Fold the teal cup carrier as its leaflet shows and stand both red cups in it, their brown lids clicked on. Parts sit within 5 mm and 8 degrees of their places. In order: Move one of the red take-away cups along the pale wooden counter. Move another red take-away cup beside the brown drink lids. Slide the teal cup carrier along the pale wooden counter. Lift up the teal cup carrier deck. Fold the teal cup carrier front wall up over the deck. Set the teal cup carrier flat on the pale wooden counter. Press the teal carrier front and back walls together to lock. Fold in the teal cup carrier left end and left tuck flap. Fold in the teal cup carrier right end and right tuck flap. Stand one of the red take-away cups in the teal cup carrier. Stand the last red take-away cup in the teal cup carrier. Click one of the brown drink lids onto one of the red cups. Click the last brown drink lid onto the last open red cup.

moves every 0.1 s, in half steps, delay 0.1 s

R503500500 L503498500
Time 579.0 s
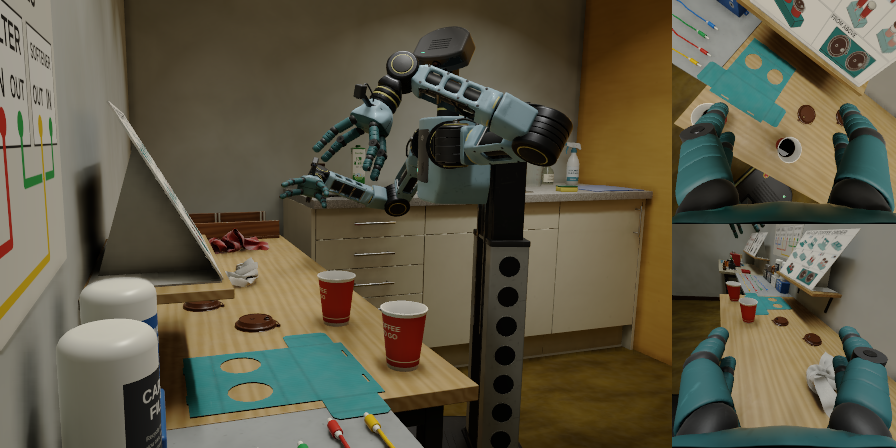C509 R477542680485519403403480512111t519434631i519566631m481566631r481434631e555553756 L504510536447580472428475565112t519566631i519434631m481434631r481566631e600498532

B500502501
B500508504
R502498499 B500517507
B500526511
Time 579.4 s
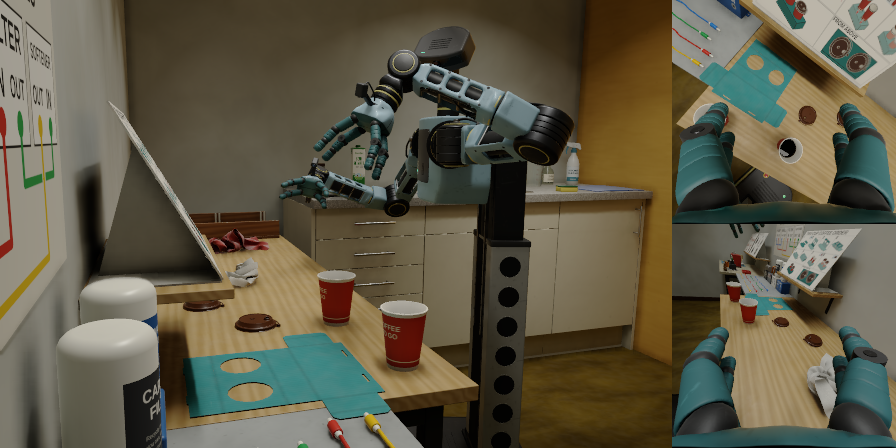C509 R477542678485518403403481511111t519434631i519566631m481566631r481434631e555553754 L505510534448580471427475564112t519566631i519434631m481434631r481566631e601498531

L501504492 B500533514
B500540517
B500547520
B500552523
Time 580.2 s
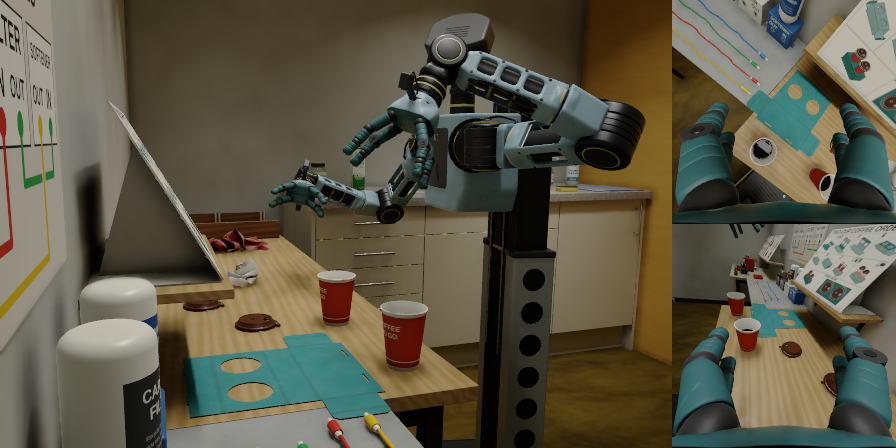C509 R475542622498519402402481499111t519434631i519566631m481566631r481434631e544553711 L521510483452580465420475555112t519566631i519434631m481434631r481566631e615498494

B499565528
B499564527
B500561526
B500558525
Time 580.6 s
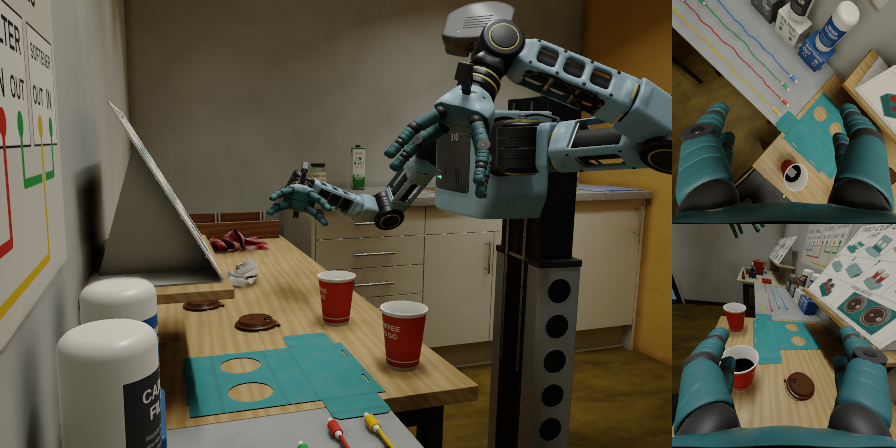C509 R479542583506519402402480490111t519434631i519566631m481566631r481434631e539553678 L536510449455580462416475548112t519566631i519434631m481434631r481566631e629498469

B500554523
B500549521
B500542519
B500536516
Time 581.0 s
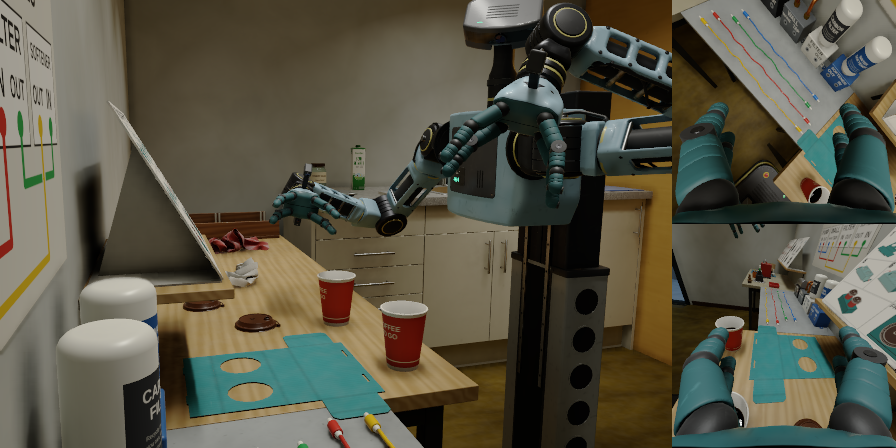C509 R483542553513519403403481484111t519434631i519566631m481566631r481434631e537553651 L550510422457580459413475542112t519566631i519434631m481434631r481566631e641498448

B500528512
B500520509
B500512505
hold
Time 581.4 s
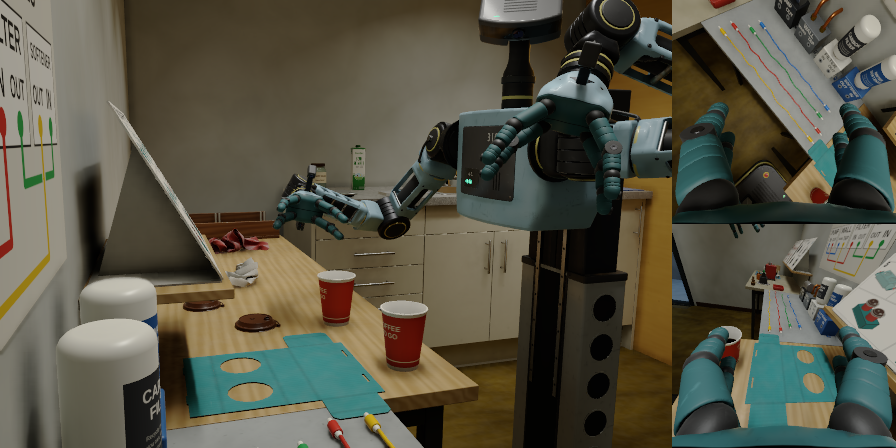C509 R487542538516519403404481480111t519434631i519566631m481566631r481434631e537553636 L558510410459580457411475539112t519566631i519434631m481434631r481566631e649498437

hold
R520494483512504496500t500501500i500499500m500499500r500501500 B500500500
R541488459524510492500
R561486439534514489500t500505502i500492503m500492503r500508503
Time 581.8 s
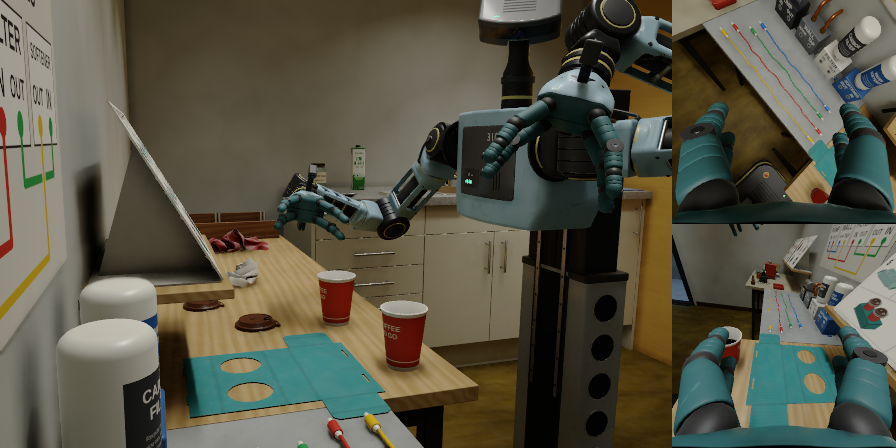C509 R488542537515522404403482481111t519435631i519565631m481565631r481435631e537553634 L558510410459580457411475539112t519566631i519434631m481434631r481566631e650498436

R570488434538518487500t500502500i500498500m500498500r500502500
R576492438538520487500t500506502i500491503m500491503r500509503
R579494442538522487500t500500499i500501499m500501499r500499499
R583494447539522488500t500506501i500491502m500491502r500509502
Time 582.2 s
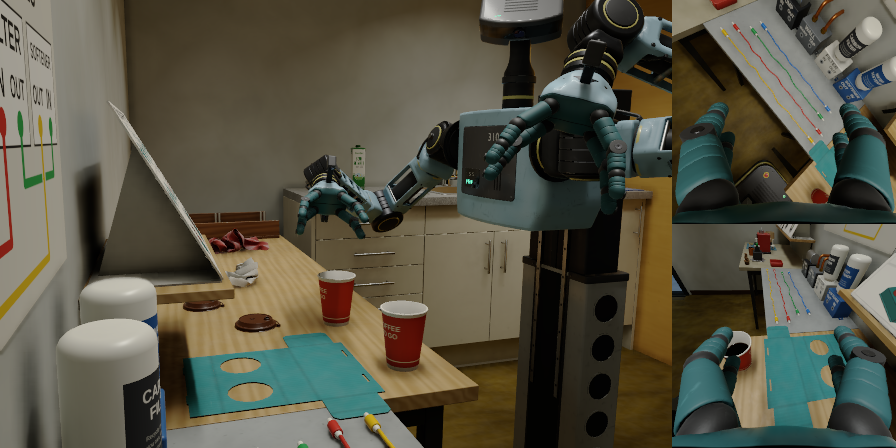C509 R499541526508541409401493487104t519439633i519559633m481559633r481441633e532548636 L558510409459580457411475539112t519566631i519434631m481434631r481566631e650498436

R587494452539524488500t500499499i500502498m500502498r500498498
R589496455537524489500t500506502i500491502m500491502r500509502
R591498458537526489500t500498499i500504498m500504498r500496498
R591502461536526491500t500504500i500494501m500494501r500506501
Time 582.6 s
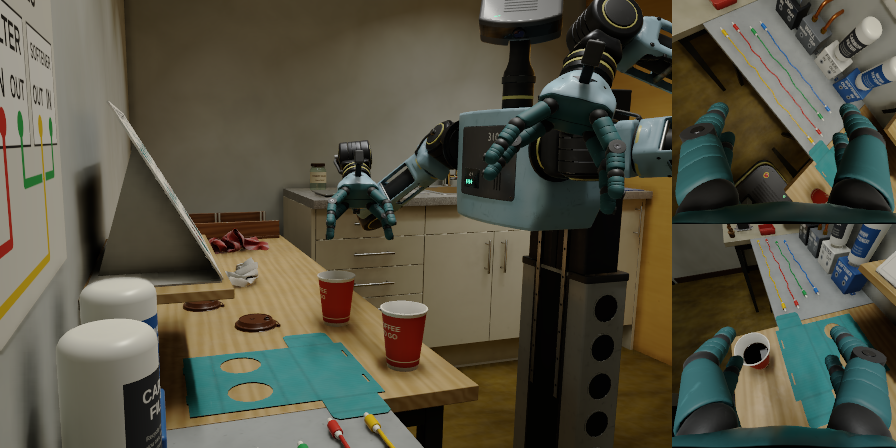C509 R513541518501559420400501500097t519443633i519556633m481556633r481445633e524546629 L558510409459580457411475539112t519566631i519434631m481434631r481566631e650498436

R590510467536528491500t500498498i500504498m500504498r500496498
R586526478537528492500t500505501i500491501m500491501r500509501
R579544488535530493500t500498499i500503498m500503498r500497498
R563562500536530495500t500504501i500495501m500495501r500505501
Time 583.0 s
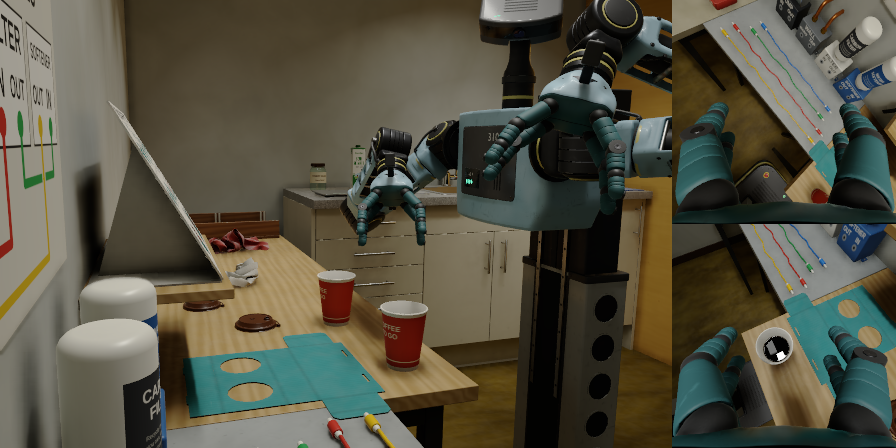C509 R527544513493575434401504515093t519444632i519553633m481553633r481447633e517546613 L558510409459580457411475539112t519566631i519434631m481434631r481566631e650498436

R547576509535530496500t500497499i500505498m500505498r500495498
R532586506532528496500t500504500i500494500m500494500r500506500
R520590500528524497500t500497499i500504499m500504499r500496499
R512568496519516498500t500505501i500493501m500493501r500507501
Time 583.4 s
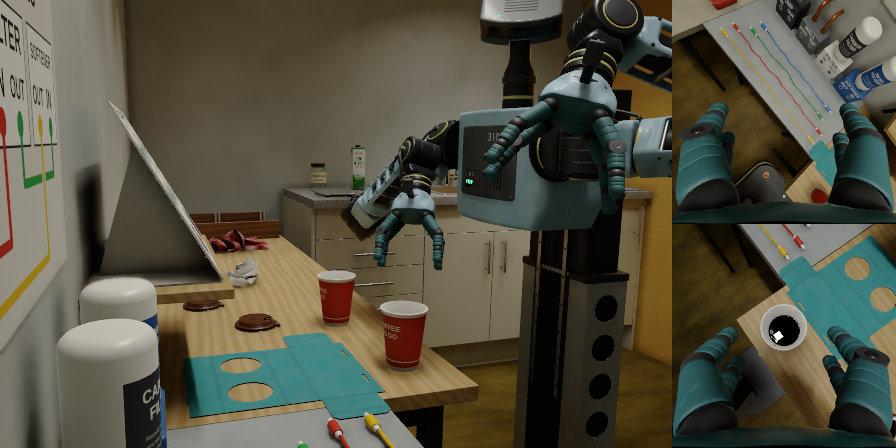C509 R534557513485586451405502532091t519445632i519553632m481553632r481447632e517548602 L558510409459580457411475539112t519566631i519434631m481434631r481566631e650498436

Rt500498499i500505499m500505499r500495499
R503514500504504499500i500504499m500504499
hold
hold
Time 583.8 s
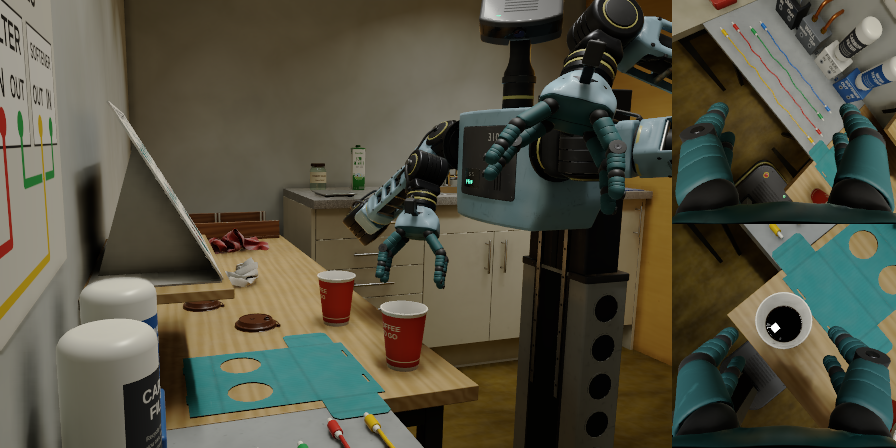C509 R535564513483589458407500538095t519444631i519555632m481555632r481445632e519550599 L558510409459580457411475539112t519566631i519434631m481434631r481566631e650498436

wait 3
R502498503
hold
hold
R496528488
R488558474
R484582462
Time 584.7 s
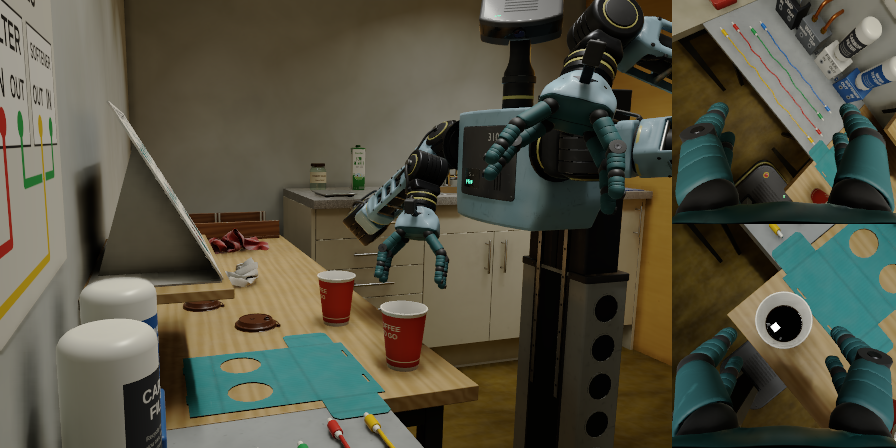C509 R534564512483589458407500538097t519443631i519557631m481557631r481443631e519550599 L558510409459580457411475539112t519566631i519434631m481434631r481566631e650498436

R483588460e513514500
R486578465e512510499
R489560476e509508498
R494536485
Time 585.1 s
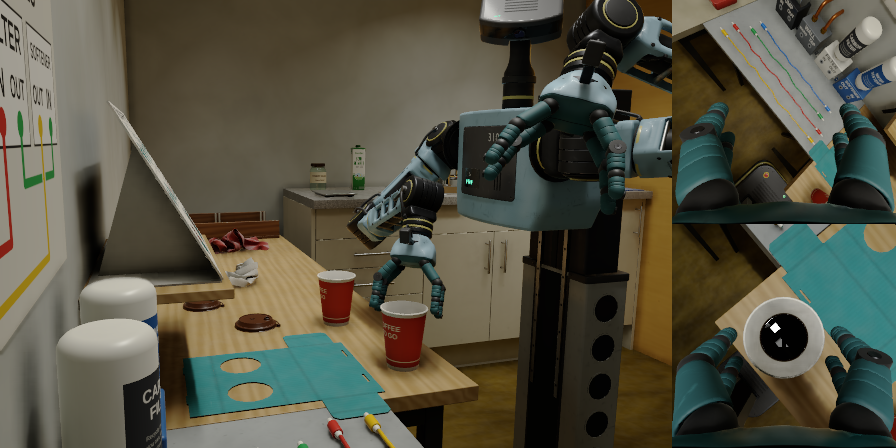C509 R532576507483589459407500538097t519443631i519557631m481557631r481443631e522553599 L558510409459580457411475539112t519566631i519434631m481434631r481566631e650498436

R498518494
hold
Rt500506500i500495500m500495500r500505500
Rt500512500i500489500m500489500r500511500
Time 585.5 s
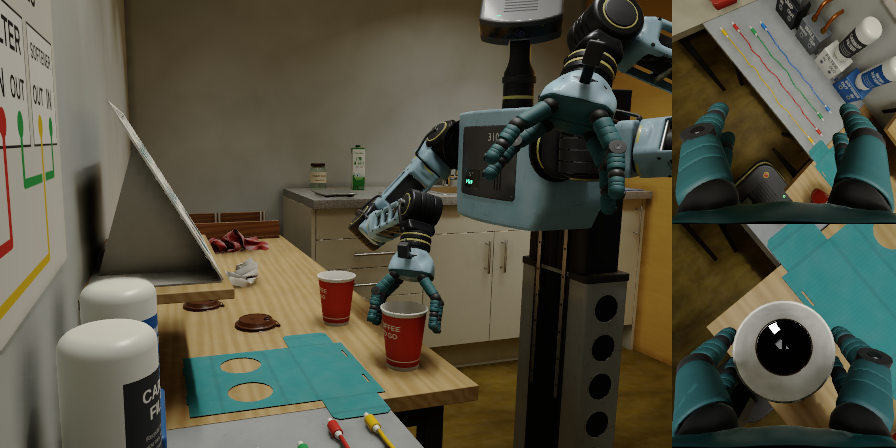C509 R531582504483589458407500538097t519443631i519557631m481557631r481443631e523553599 L558510409459580457411475539112t519566631i519434631m481434631r481566631e650498436

Rt500512500i500489500m500489500r500511500
Rt500512500i500489500m500489500r500511500
Rt500512500i500489500m500489500r500511500
Rt500499500i500489500m500489500r500511500
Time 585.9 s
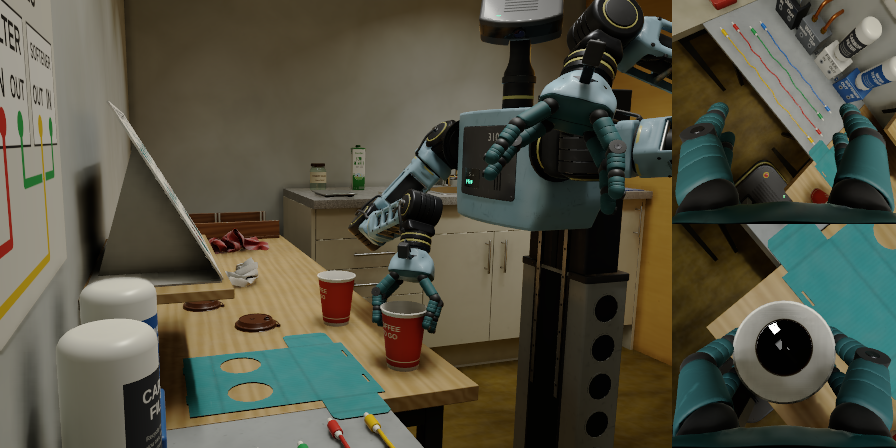C509 R531582504483589458407500538076t519455631i519548631m481548631r481452631e523553599 L558510409459580457411475539112t519566631i519434631m481434631r481566631e650498436

Rt500497500i500501500m500489500r500511500
Rt500502500i500499500m500500499r500500499
Rt500509500i500495500m500497500r500504500
Rt500511499i500489499m500491499r500509499
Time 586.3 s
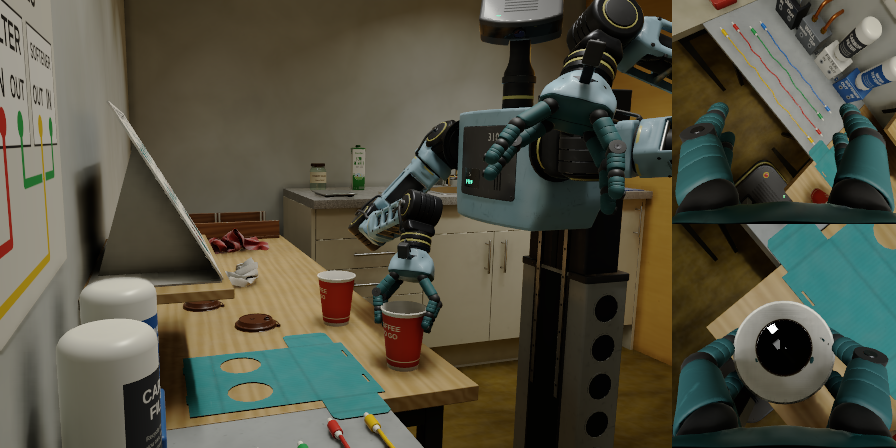C509 R531582504483589458407500538070t519457631i519543631m481539632r481461631e523553599 L558510409459580457411475539112t519566631i519434631m481434631r481566631e650498436

Rt500507499m500489499r500510499
Rt500506500i500489500
hold
hold
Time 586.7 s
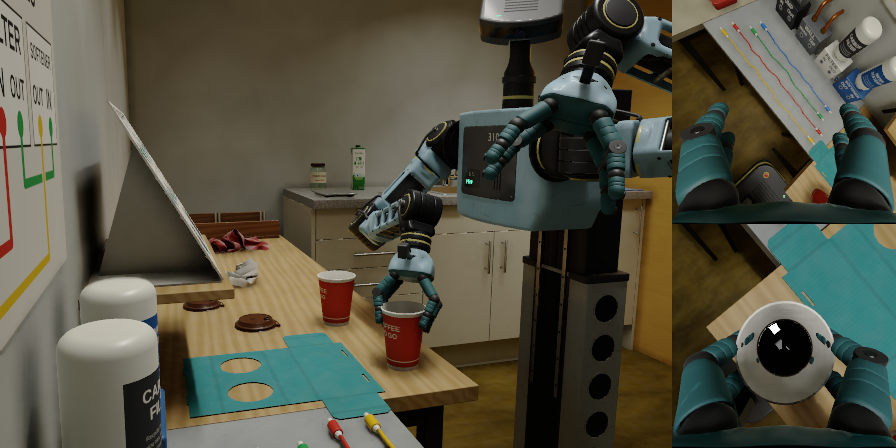C509 R531582504483589458407500538063t519461631i519541631m481538631r481463631e523553599 L558510409459580457411475539112t519566631i519434631m481434631r481566631e650498436

R491466504
R476436511
R444418519500502500500
R415420530500506500500
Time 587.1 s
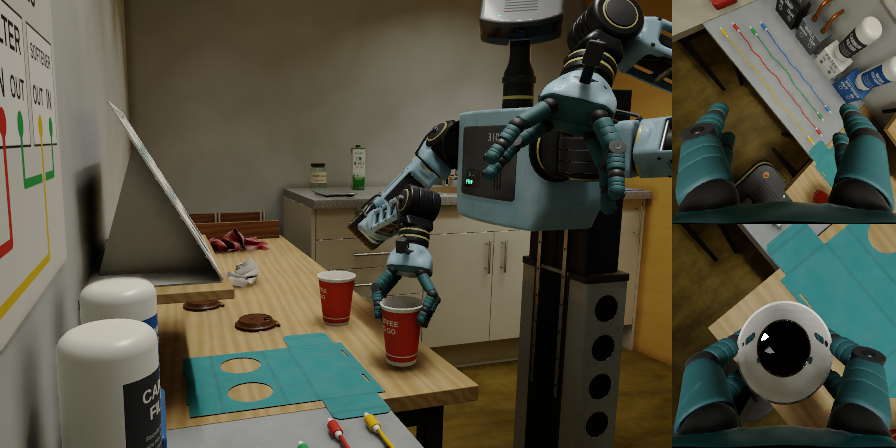C509 R530579504483589458407500538061t519462631i519540631m481536631r481463631e521552598 L558510409459580457411475539112t519566631i519434631m481434631r481566631e650498436

R388436537500514500500e466462531
R375452544500522500500e471464537
R371466555500530500500e478468544
R373474564500534503500
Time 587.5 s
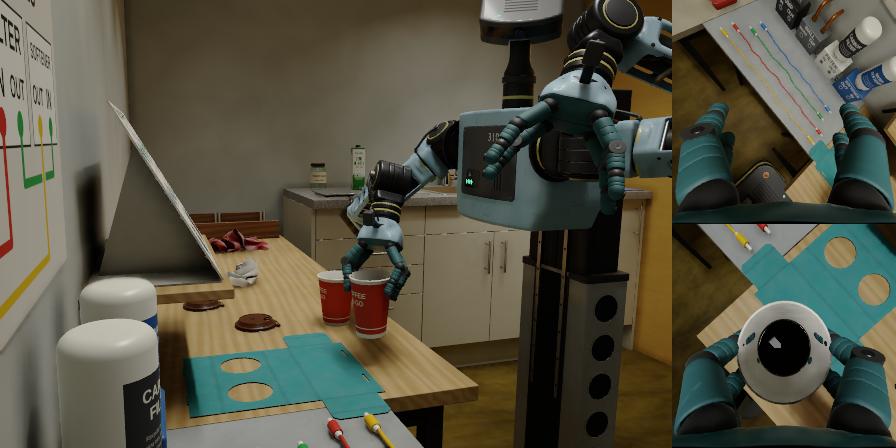C509 R513568509481589459410500543061t519462631i519539632m481536631r481463631e516547602 L558510409459580457411475539112t519566631i519434631m481434631r481566631e650498436

R377478576500534503500
R382482587500534503500
R390486596500534500500
R394488603500536500500
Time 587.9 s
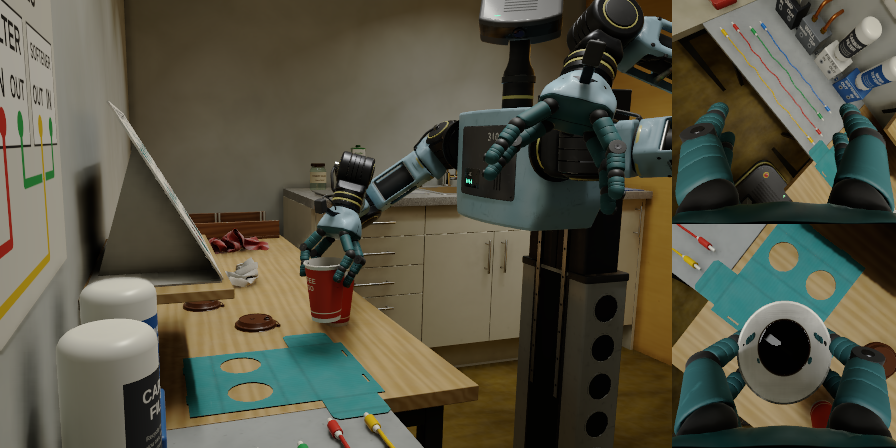C509 R493564520473589463419500559060t519462631i519539632m481536631r481463631e515543611 L558510409459580457411475539112t519566631i519434631m481434631r481566631e650498436

R401490610501536502500e508476570
R407490616501534502500e510474570
R416490621501534502500e516474574
R425492627501534502500e523476573
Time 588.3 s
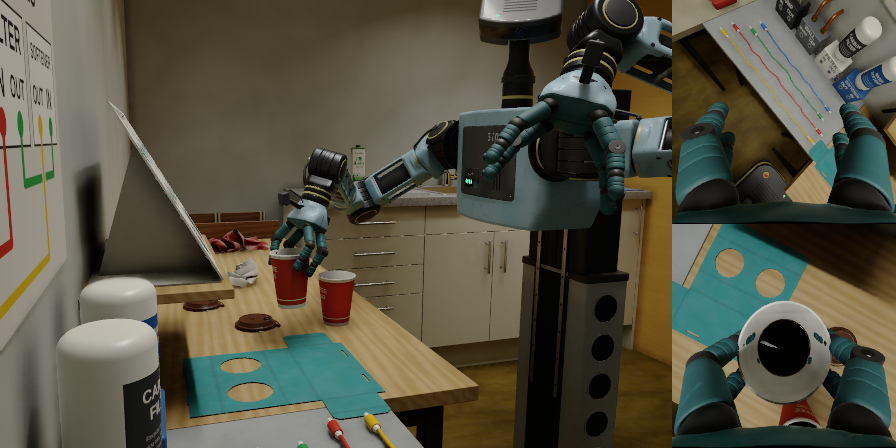C509 R475563537467589469432500574060t519462631i519539632m481536631r481463631e516540622 L558510409459580457411475539112t519566631i519434631m481434631r481566631e650498436

R437494633501534502500e531474577
R448496637501534502500e536470581
R460498643501534502500
R473500646500534500500
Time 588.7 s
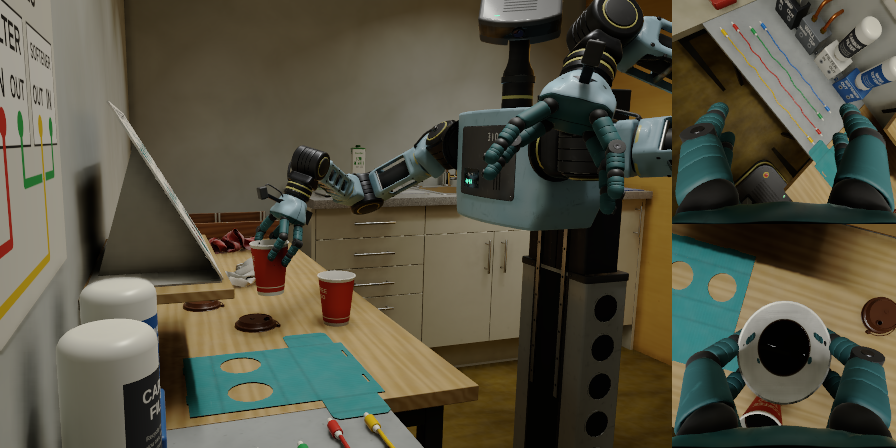C509 R463562557461589476447500585060t519462631i519539632m481536631r481463631e520535635 L558510410459580457411475539112t519566631i519434631m481434631r481566631e650498436

R486500646500536500500
R497502648500536500500
R504502648503534500500
R511504647503534500500
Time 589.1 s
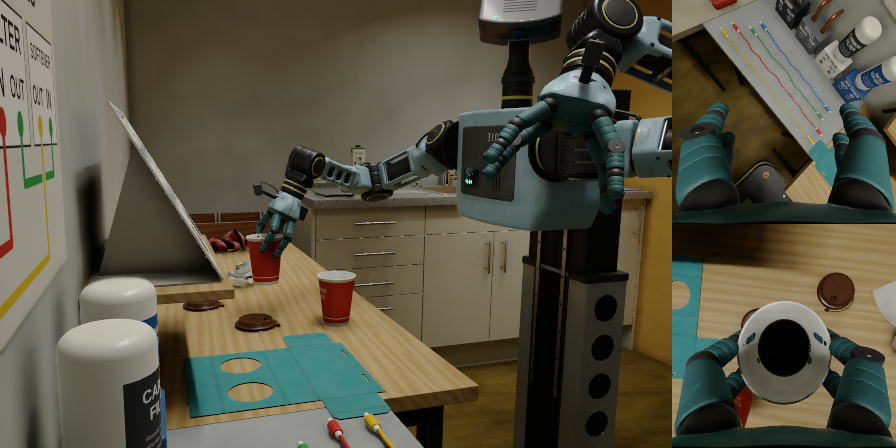C509 R459563581457589483465501594060t519462631i519539632m481536631r481463631e529528649 L558510410459580457411475539112t519566631i519434631m481434631r481566631e650498436

R516504646503534500500
R517506645502534499500
R519510644502534499500e556334531
R520516643502532499500e548350511
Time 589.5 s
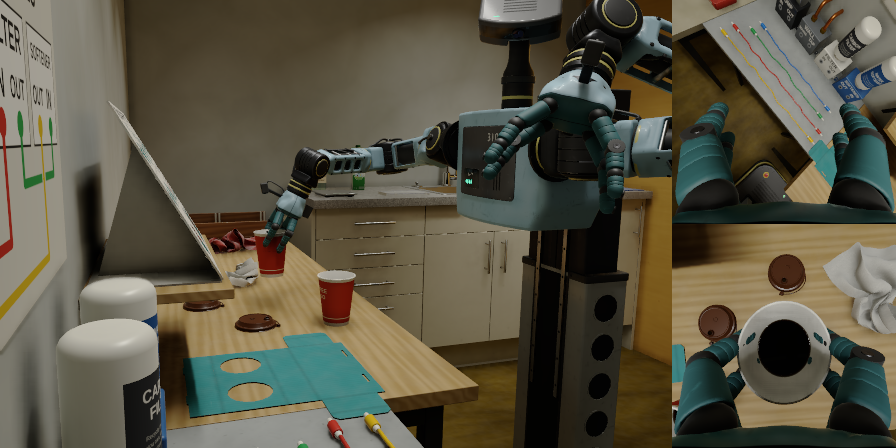C509 R461564605455589492484500599060t519462631i519539632m481536631r481463631e541509662 L558510410459580457411475539112t519566631i519434631m481434631r481566631e650498436

R523532636500528500500
R524550625501522502500
R521568594
R516572561
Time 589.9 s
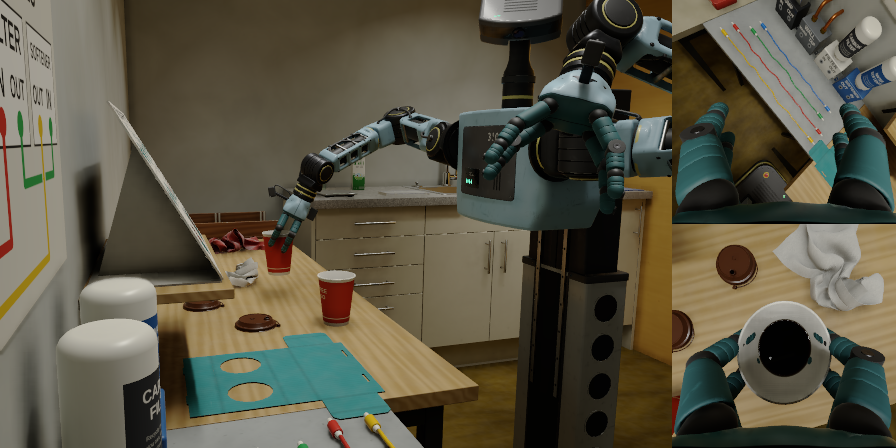C509 R463569627454589499500501600060t519462631i519539632m481536631r481463631e548489663 L558510410459580457411475539112t519566631i519434631m481434631r481566631e650498436

R509556528
R506530511
hold
hold
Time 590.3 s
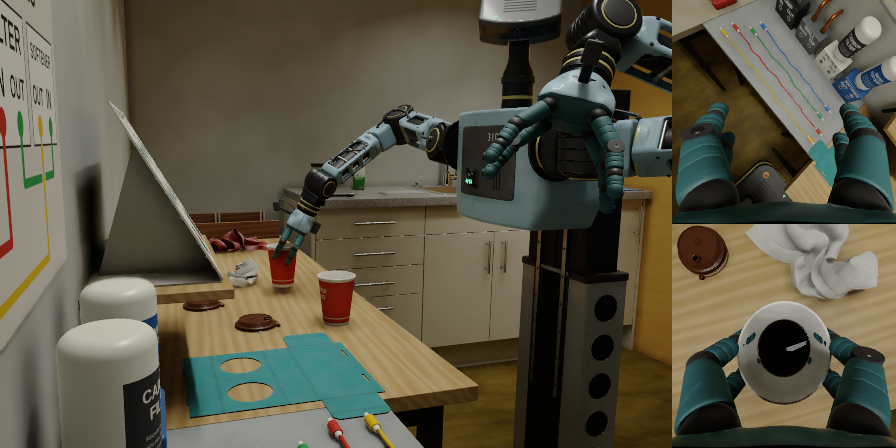C509 R465579635454589501502500600060t519462631i519539632m481536631r481463631e548489664 L558510410459580457411475539112t519566631i519434631m481434631r481566631e650498436

hold
hold
hold
hold
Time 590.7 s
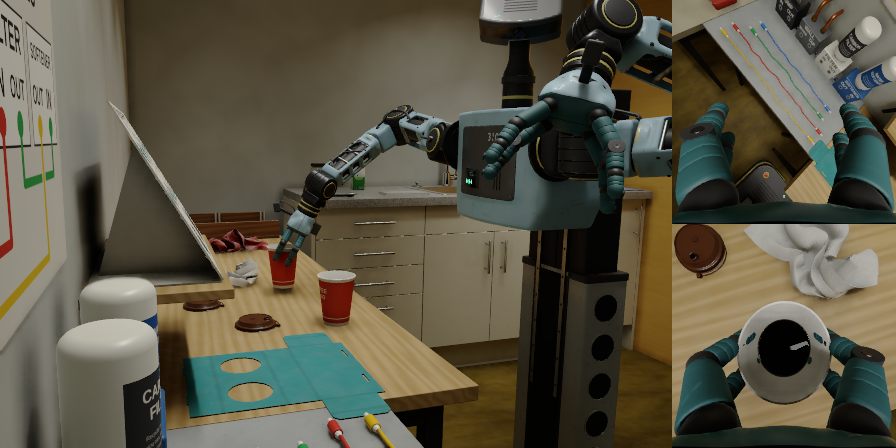C509 R465579635454589501502500600060t519462631i519539632m481536631r481463631e548490664 L558510410459580457411475539112t519566631i519434631m481434631r481566631e650498436

R502496499
hold
hold
R502506499
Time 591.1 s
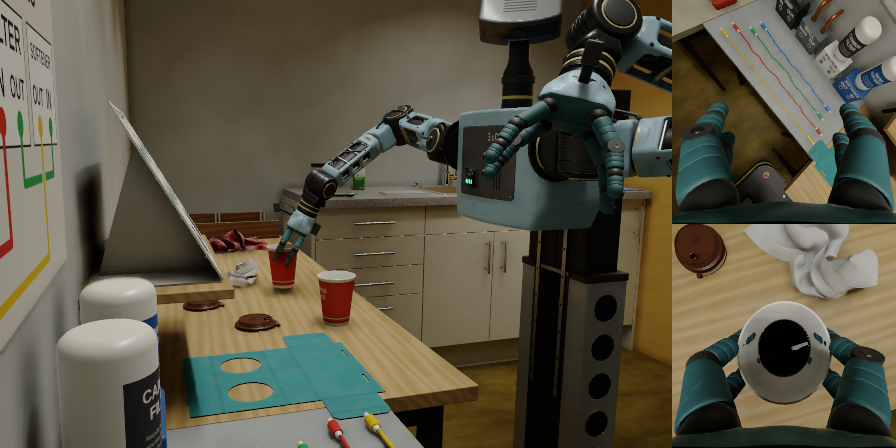C509 R465579635454589501502500600060t519462631i519539632m481536631r481463631e548490664 L558510410459580457411475539112t519566631i519434631m481434631r481566631e650498436

R502512499
R502516499
R502516499t500503500i500495500m500495500r500506500
Rt500501500i500498500m500498500r500502500
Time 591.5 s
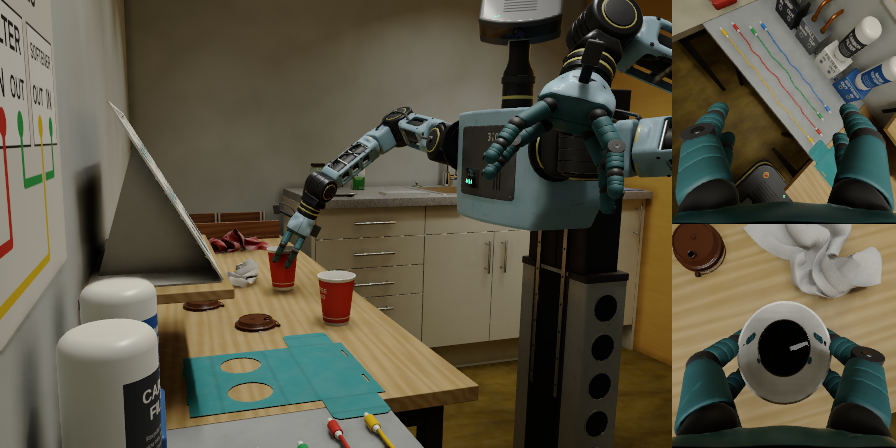C509 R465581635454589501502500600060t519462631i519539632m481536631r481463631e547491664 L558510410459580457411475539112t519566631i519434631m481434631r481566631e650498436

Rt500499500i500501500m500501500r500499500
R503500500t500497500i500503500m500503500r500497500
Rt500495500i500505500m500505500r500495500
Rt500483500i500517500m500519500r500482500
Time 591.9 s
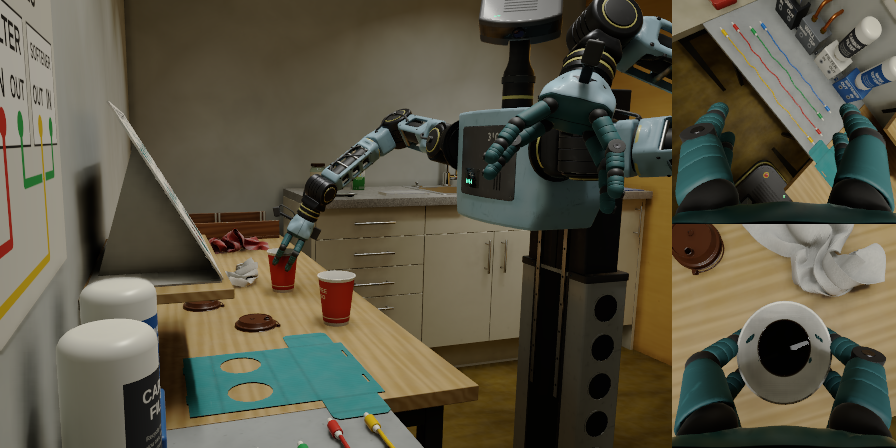C509 R465582635454589501502500600064t519461631i519541632m481537631r481462631e547492664 L558510410459580457411475539112t519566631i519434631m481434631r481566631e650498436

Rt500483500i500514500m500517500
Rt500489499i500509499r500488499
Rt500497499i500503499m500505499r500495499
Rt500501500r500499500
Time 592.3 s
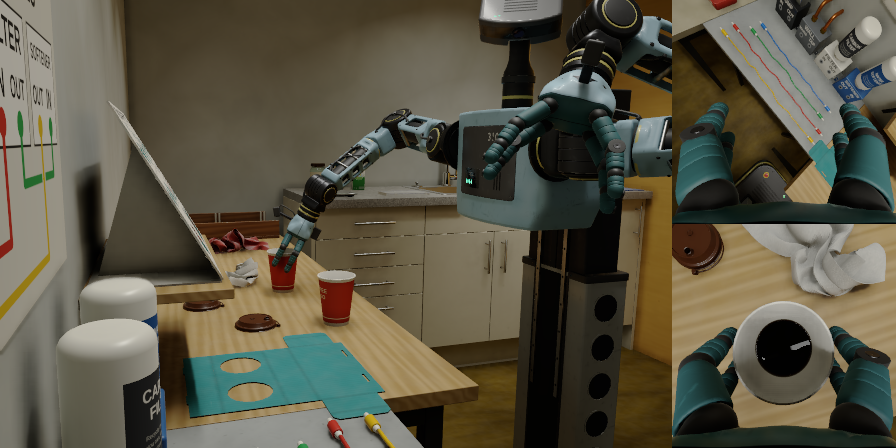C509 R465583635454589501502500600094t519444631i519554632m481554631r481446631e547492664 L558510410459580457411475539112t519566631i519434631m481434631r481566631e650498436

hold
hold
R523458500
R543420497499498498500
R553406487502484496500
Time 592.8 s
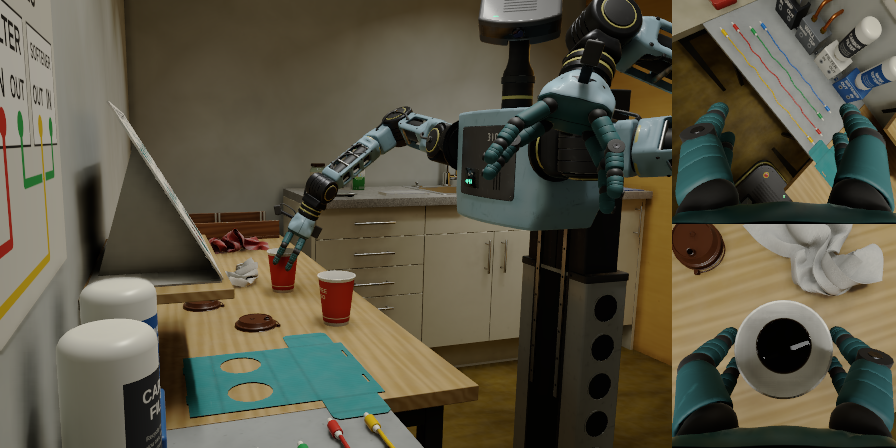C509 R466580635454589501502500600093t519445631i519555631m481555631r481445631e548491664 L558510410459580457411475539112t519566631i519434631m481434631r481566631e650498436

R551420474506470491500
R544444459506458488500
R539462448506452488500
R537474439505450486500
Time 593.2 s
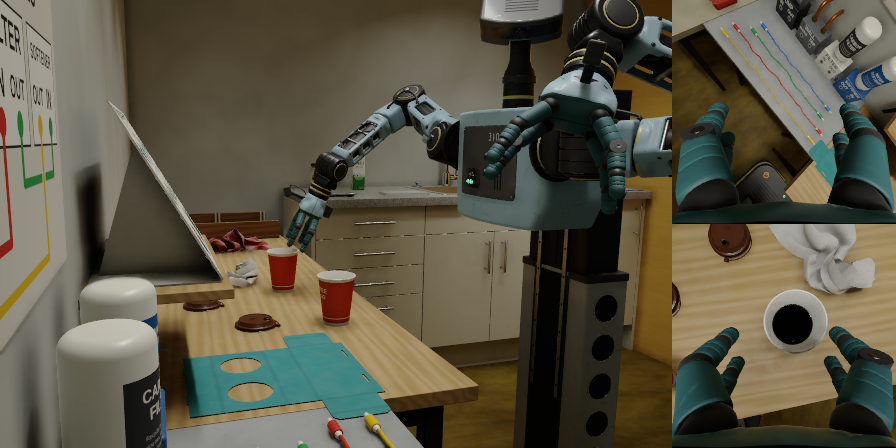C509 R474567630458591497486497599094t519445631i519555631m481555631r481445631e554476661 L558510410459580457411475539112t519566631i519434631m481434631r481566631e650498436

R536478435506450488500t500499500i500501500r500499500
R535482431504448489500
R534484429503448490500
R534486429501448492500
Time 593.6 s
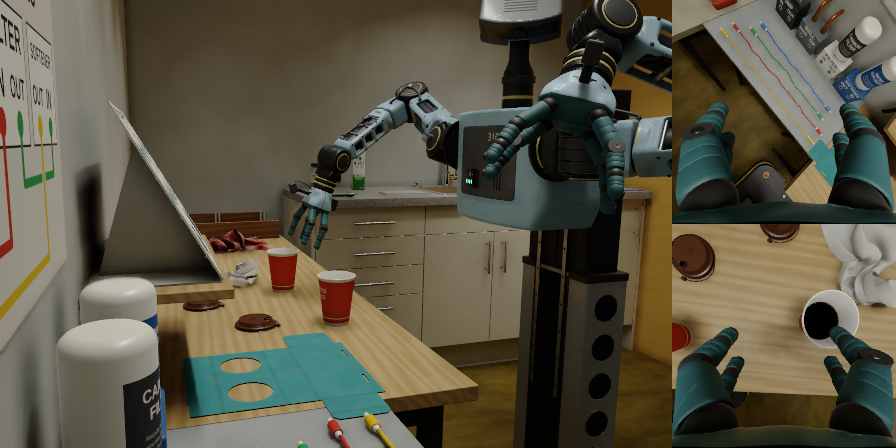C509 R480564620466593489459495591095t519444631i519556631m481555631r481444631e555474660 L558510410459580457411475539112t519566631i519434631m481434631r481566631e650498436

R532486430500450493500m500501500
R532488430500450493500
R532488430498448494500
R534490429498448497500
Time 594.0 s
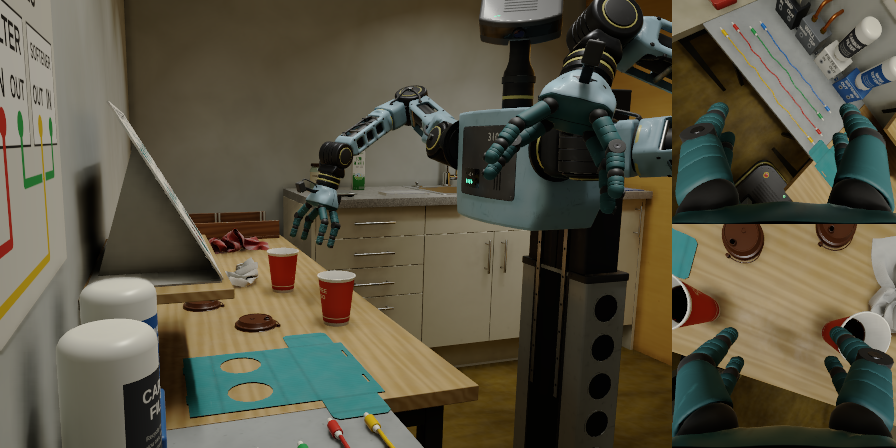C509 R486562608474595481435497576095t519444631i519556631m481556631r481444631e554476661 L558510410459580457411475539112t519566631i519434631m481434631r481566631e650498436

R532490430498448497500t500499500r500499500
R531490429496448498500
R531492429495448496500
R531494429494450499500
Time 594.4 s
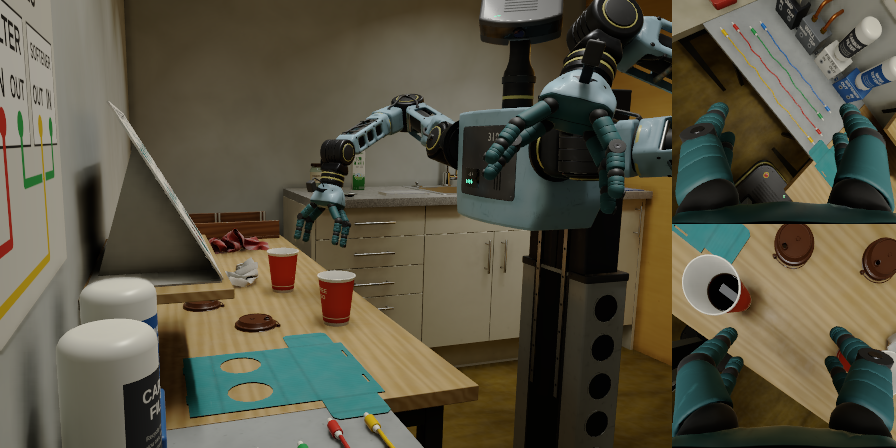C509 R491560597482595474416499554096t519443631i519556631m481556631r481444631e552481662 L558510410459580457411475539112t519566631i519434631m481434631r481566631e650498436

R531496429493450500500i500501500m500501500
R531498429491450502500
R531502429491450502500
R530512427491454502500
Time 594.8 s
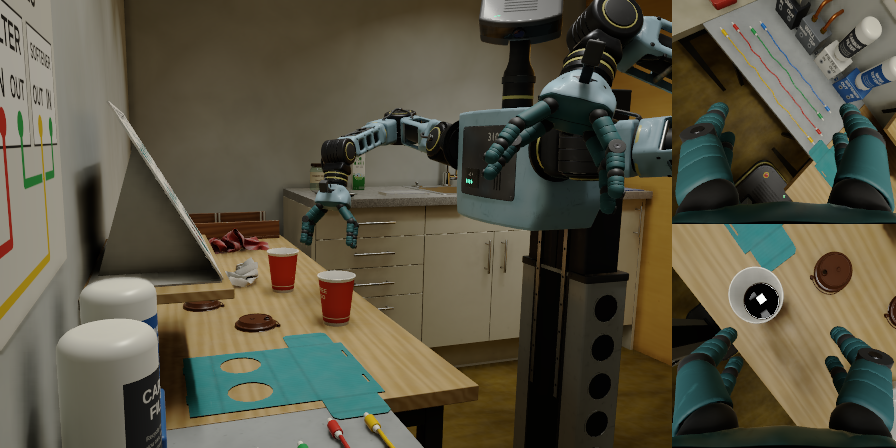C509 R496560585491594467404500528097t519443631i519557631m481557631r481443631e547491663 L558510410459580457411475539112t519566631i519434631m481434631r481566631e650498436

R526522428491460502500
R517520447494472502500
hold
hold
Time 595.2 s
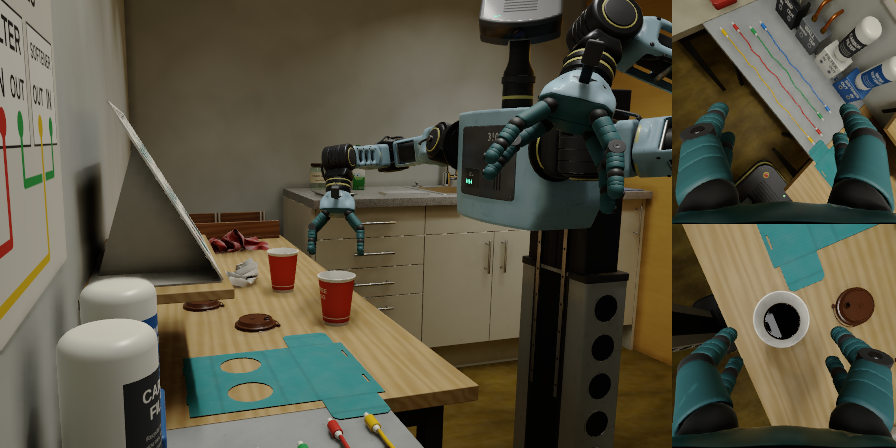C509 R500563574497592462400500507097t519443631i519557631m481557631r481443631e541511662 L558510410459580457411475539112t519566631i519434631m481434631r481566631e650498436

hold
hold
hold
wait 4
R504532492
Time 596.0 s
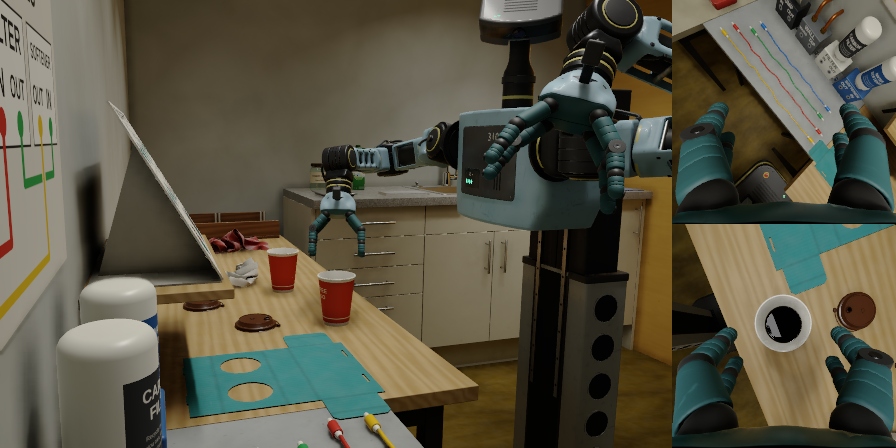C509 R500563573498592461400500506097t519443631i519557631m481557631r481443631e540514661 L558510410459580457411475539112t519566631i519434631m481434631r481566631e650498436

R503564480
R503586470
R501590464
R501578469
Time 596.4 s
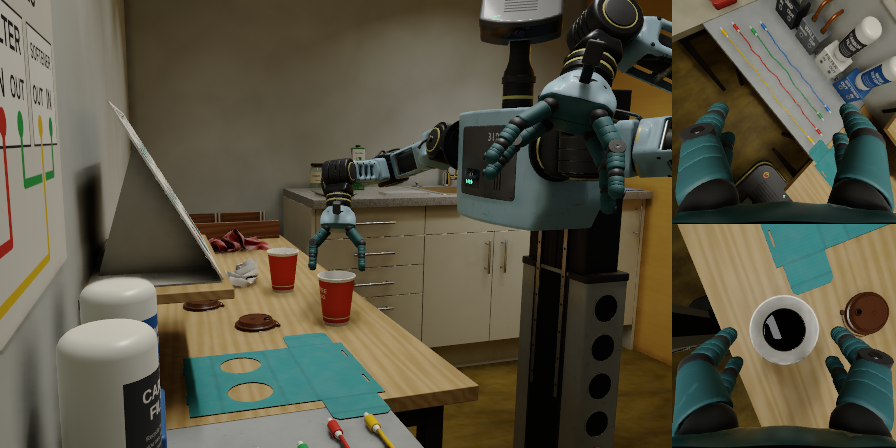C509 R501572570498592461400500506097t519443631i519557631m481557631r481443631e539521659 L558510410459580457411475539112t519566631i519434631m481434631r481566631e650498436

R501560474498500501500
R501536484
hold
R502506499
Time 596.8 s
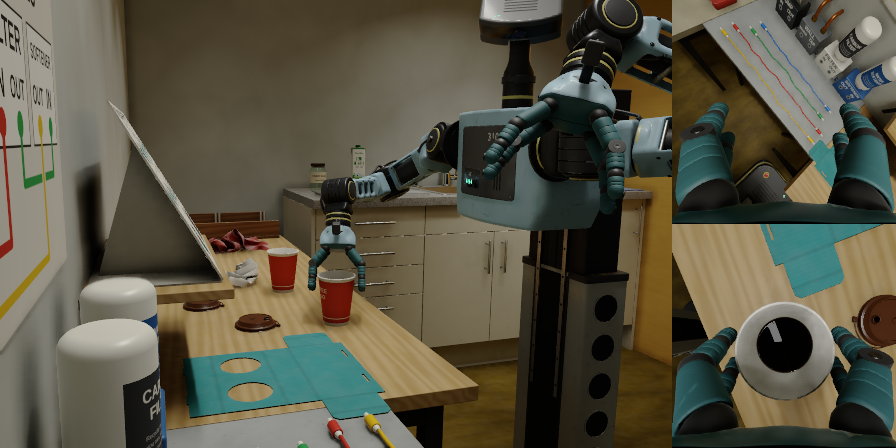C509 R500582566498592461400500505097t519443631i519557631m481557631r481443631e539530655 L558510410459580457411475539112t519566631i519434631m481434631r481566631e650498436

Rt500506500i500494500m500493500r500506500
Rt500512500i500488500m500487500r500512500
Rt500512500i500488500m500487500r500512500
Rt500511500i500488500m500487500r500512500
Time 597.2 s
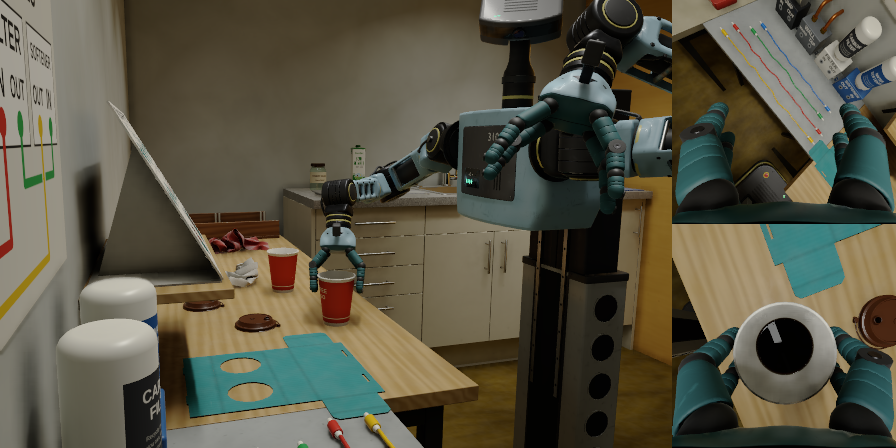C509 R501582566498592461400500506082t519451631i519550631m481549631r481450631e539531654 L558510410459580457411475539112t519566631i519434631m481434631r481566631e650498436

Rt500512500i500489500m500487500r500512500
Rt500512500i500488500m500488500r500512500
Rt500500499i500499500m500499500r500507500
Rt500502500i500494500m500495500r500502500
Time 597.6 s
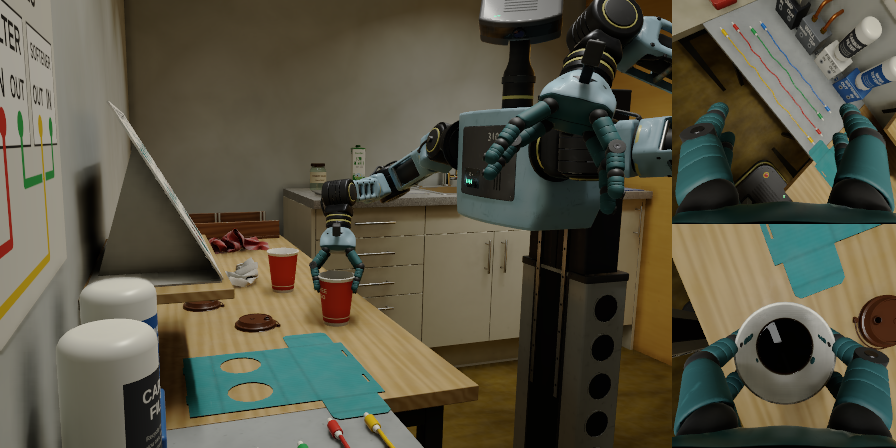C509 R501582566498592461400500506066t519460631i519543631m481539631r481462631e539531655 L558510410459580457411475539112t519566631i519434631m481434631r481566631e650498436

Rt500506499i500488499m500490499r500507499
Rr500506499
Ri500490500
Rr500506500
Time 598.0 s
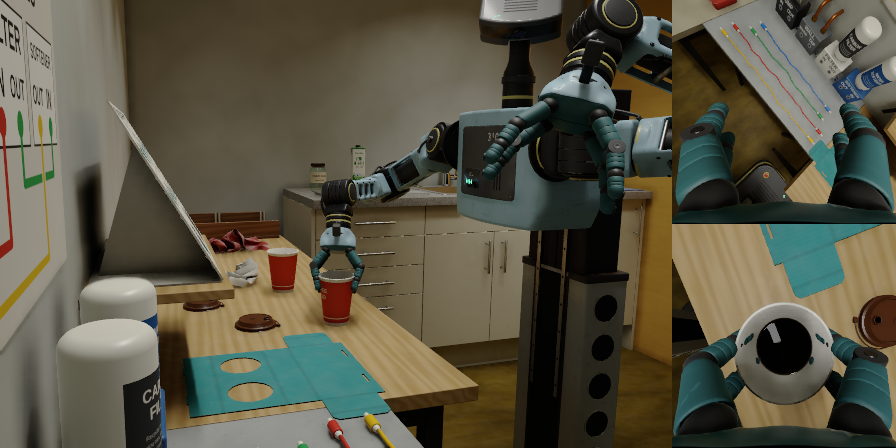C509 R500582566498592461400500506064t519461631i519541631m481537631r481463631e539531654 L558510410459580457411475539112t519566631i519434631m481434631r481566631e650498436

hold
Rt500505500i500492500
hold
hold
